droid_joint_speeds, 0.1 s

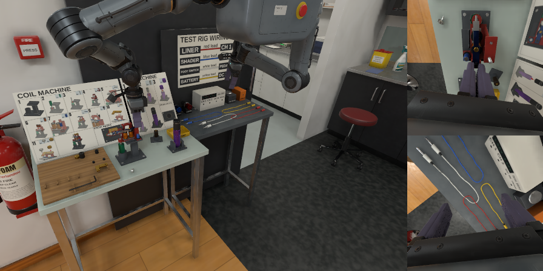R joints -10 5 -11 120 31 -99 95, 390 -218 1098, 19 8 -98, 91 -40 14, 94. L joints 6 71 -41 116 -67 -32 19, 273 371 1040, 0 0 -100, 99 -16 0, 7. Torso joints 711. Base. Camera -601 650 1523, 70 -50 -51, -56 -83 5

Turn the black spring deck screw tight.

[0.00, 0.00, 0.00, 0.00, 0.00, 0.00, 0.00, 0.00, 0.11, 0.06, -0.18, 0.04, 0.05, -0.01, -1.98, 1.00, 0.000, 0.000, 0.000, 0.00]
